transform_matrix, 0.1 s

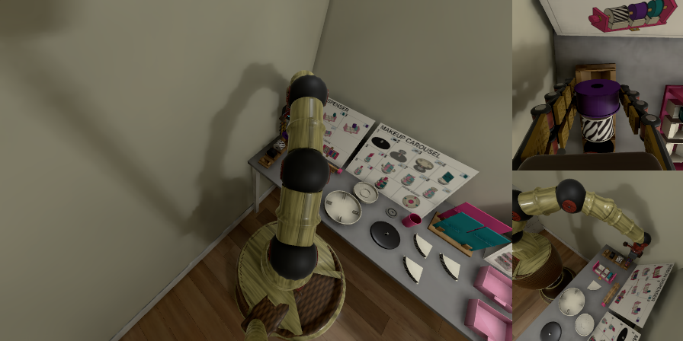R 492 -569 94, 0 -1 -100, -99 -10 0, 56. Base. Camera 30 134 932, 40 -38 -83, -69 -72 0
matrix: 0.104 -0.995 0.000 0.492 -0.995 -0.104 -0.007 -0.569 0.007 0.001 -1.000 0.094; gripper: 0.056
base: 0.000 0.000 0.000

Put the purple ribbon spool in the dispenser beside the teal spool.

matrix: 0.090 -0.996 -0.005 0.463 -0.996 -0.090 0.004 -0.556 -0.005 0.004 -1.000 0.132; gripper: 0.053
